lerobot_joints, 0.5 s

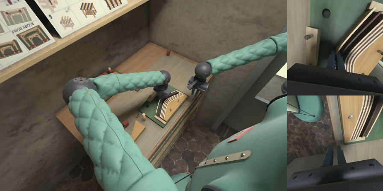R joints 43 80 -76 134 60 -72 -43, 458 -393 119, 0 1 -100, 98 19 0, 13. L joints 82 -1 -117 90 81 -64 14, 610 -240 55, -1 3 -100, -99 -16 1, 4. Torso joints 901. Base. Camera 199 224 914, 48 -36 -80, -66 -75 -5
{"right_j1.pos": 42.8, "right_j2.pos": 79.6, "right_j3.pos": -76.1, "right_j4.pos": 133.6, "right_j5.pos": 60.2, "right_j6.pos": -72.3, "right_j7.pos": -43.1, "right_grip.pos": 12, "left_j1.pos": 82.3, "left_j2.pos": -0.6, "left_j3.pos": -117.4, "left_j4.pos": 90.2, "left_j5.pos": 81.5, "left_j6.pos": -64.3, "left_j7.pos": 13.9, "left_grip.pos": 4, "t1.pos": 901.0, "forward.pos": 0.0, "left.pos": 0.0, "turn_left.pos": 0.0}

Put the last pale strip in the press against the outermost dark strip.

{"right_j1.pos": 42.8, "right_j2.pos": 79.6, "right_j3.pos": -76.1, "right_j4.pos": 133.6, "right_j5.pos": 60.3, "right_j6.pos": -72.3, "right_j7.pos": -43.2, "right_grip.pos": 12, "left_j1.pos": 82.0, "left_j2.pos": -0.2, "left_j3.pos": -117.7, "left_j4.pos": 92.0, "left_j5.pos": 79.7, "left_j6.pos": -62.7, "left_j7.pos": 15.9, "left_grip.pos": 0, "t1.pos": 900.4, "forward.pos": 0.0, "left.pos": 0.0, "turn_left.pos": 0.0}
